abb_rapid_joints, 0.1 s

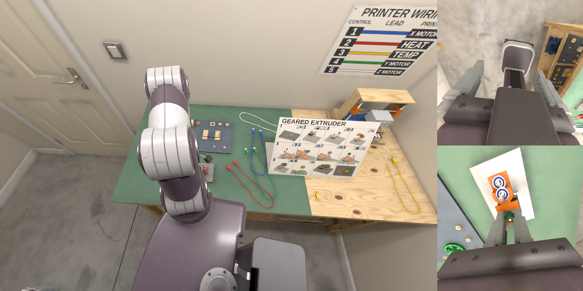R joints 70 8 67 103 14 2 -83, 140 -402 932, 1 1 -100, 2 100 1, 18. L joints -7 1 48 96 0 35 7, 387 145 1073, 0 0 -100, 0 -100 0, 94. Torso joints 837. Base. Head -79 58. Camera -46 -69 1698, 10 -52 -85, -98 -18 0
T_ROB_R: MoveAbsJ [70.2,8.2,67.0,103.0,14.1,2.3,-83.1], vmax, fine, tool0;
T_ROB_R: g_MoveTo 17.9;
T_ROB_L: MoveAbsJ [-7.5,1.1,47.8,96.0,0.1,35.1,7.4], vmax, fine, tool0;
T_ROB_L: g_MoveTo 94.0;
Set_torso [837.3];
Set_base [0.0,0.0,0.0];
Set_head [-79.4,58.2];

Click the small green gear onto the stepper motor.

T_ROB_R: MoveAbsJ [70.2,7.6,68.1,102.1,14.5,2.6,-83.5], vmax, fine, tool0;
T_ROB_R: g_MoveTo 0.0;
T_ROB_L: MoveAbsJ [-7.4,1.2,47.8,96.0,0.1,35.0,7.4], vmax, fine, tool0;
Set_base [0.0,0.1,0.0];
